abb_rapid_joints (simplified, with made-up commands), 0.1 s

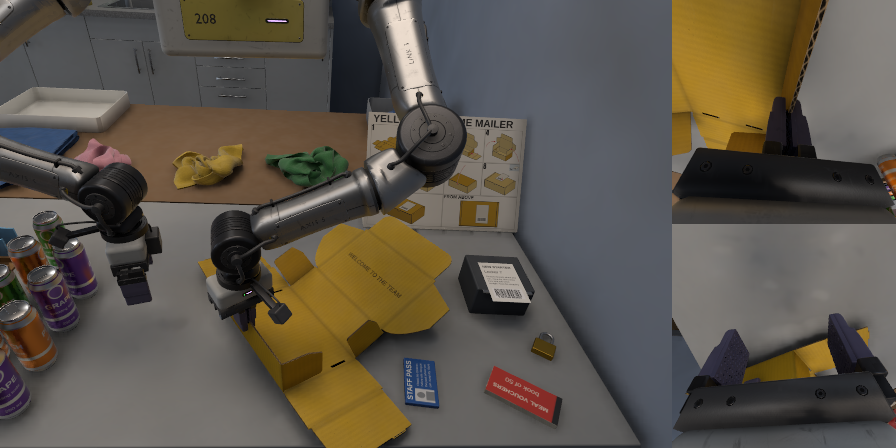R joints 45 48 -90 118 47 -77 -25, 333 -197 139, 0 0 -100, -98 -18 0, 86. L joints 56 11 -103 86 57 -70 -67, 398 -19 91, -1 0 -100, 48 -88 -1, 2. Torso joints 544. Base. Camera 907 42 664, -80 14 -59, 14 99 6
T_ROB_R: MoveAbsJ [45.0,48.2,-89.6,118.5,47.2,-76.6,-25.1], v10, fine, tool0;
T_ROB_R: g_MoveTo 85.9;
T_ROB_L: MoveAbsJ [56.4,11.3,-103.5,85.9,57.4,-70.5,-67.0], v10, fine, tool0;
T_ROB_L: g_MoveTo 2.5;
Set_torso [543.8];
Set_base [0.0,0.0,0.0];

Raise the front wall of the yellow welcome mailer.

T_ROB_R: MoveAbsJ [45.1,48.2,-89.6,118.5,47.2,-76.6,-25.2], v10, fine, tool0;
T_ROB_L: MoveAbsJ [55.3,6.7,-101.4,79.5,57.3,-71.0,-62.6], v300, fine, tool0;
T_ROB_L: g_MoveTo 0.0;
Set_base [-0.1,0.0,0.0];
